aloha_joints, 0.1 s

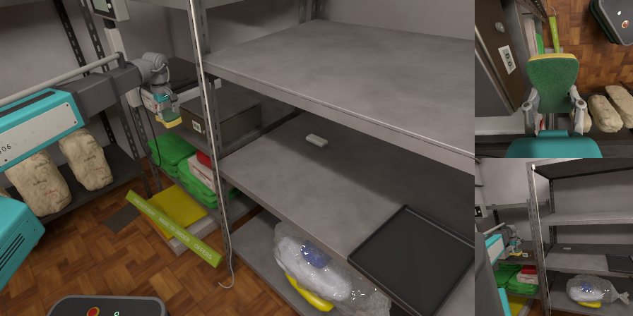R joints 25 98 82 1 -90 110, 650 -277 162, 0 1 -100, -70 71 0, 40. Torso joints 602. Camera -289 -634 665, 79 9 -60, 6 -100 -7
[0.435, 0.098, 0.082, 0.009, -1.570, 1.924, 0.57, 0.602]

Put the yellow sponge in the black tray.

[0.435, 0.098, 0.082, 0.009, -1.570, 1.924, 0.54, 0.574]
